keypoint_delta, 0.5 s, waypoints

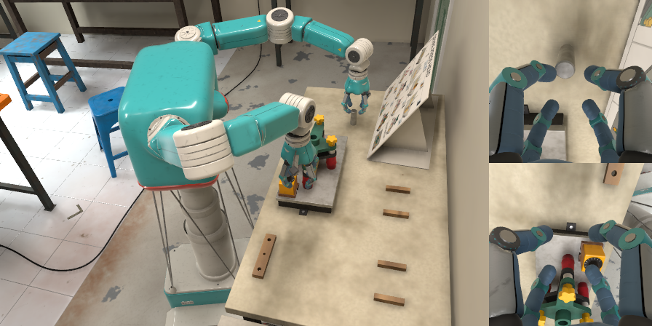R 45 780 812, -1 100 1, -56 -1 83, 50, tips 0 -31 123, 32 0 123, 0 32 123, -31 0 123. L 279 900 1266, -1 100 0, 89 1 46, 41, tips 0 27 123, 27 0 123, 0 -27 123, -27 0 124. Base. Camera 983, -8 66 75, 99 13 0

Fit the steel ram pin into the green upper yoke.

R474494405497500496503500500t500500500i500500500m500500500r499500500 L500499500506500502498501498t500500501i501500500m500500500r500500500 B500500500
